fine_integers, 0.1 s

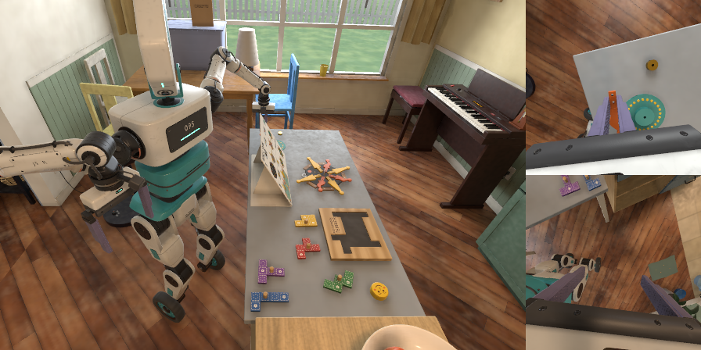R 239 -371 320, 0 0 -100, 0 -100 0, 128. L 62 701 68, 0 0 -100, 90 44 0, 16. Base. Camera 779 -637 917, -36 69 -62, 87 49 3
23918,-37058,31971,-31408,7,-8,12800,6157,70150,6761,16673,26599,21,1551,0,0,0

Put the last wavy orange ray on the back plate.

23942,-36991,32010,-31411,7,-2,12800,11424,73123,7084,19284,24761,-1,0,5,0,-1
